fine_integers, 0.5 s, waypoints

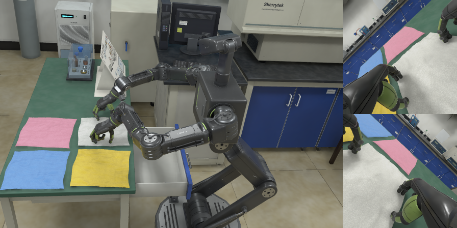R 556 -254 818, -1 0 -100, 100 9 -1, 54, tips 15 12 125, 24 81 126, 6 81 126, -10 40 66, -21 39 59. L 556 -38 824, 0 0 -100, -100 9 0, 54, tips 15 -12 124, 24 -81 125, 6 -82 125, -10 -40 66, -21 -40 59. Base. Camera 494 1369 1918, -16 -82 -55, -99 13 9
55572,-25374,81765,-21074,-23174,64,5363,1460,1244,12472,2369,8090,12572,633,8125,12557,-968,4032,6603,-2100,3865,5919,55563,-3799,82368,-21134,23219,-71,5398,1463,-1235,12422,2408,-8106,12514,642,-8161,12521,-972,-4025,6567,-2148,-3951,5950,0,0,0

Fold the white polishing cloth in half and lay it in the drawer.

55507,-25368,81110,-21068,-23180,50,5378,1466,1221,12471,2364,8038,12574,628,8059,12559,-974,4039,6540,-2114,3882,5875,55526,-3814,81659,-21131,23227,-78,5407,1472,-1234,12420,2403,-8038,12516,638,-8131,12524,-976,-4021,6553,-2136,-3958,5877,1,-1,0
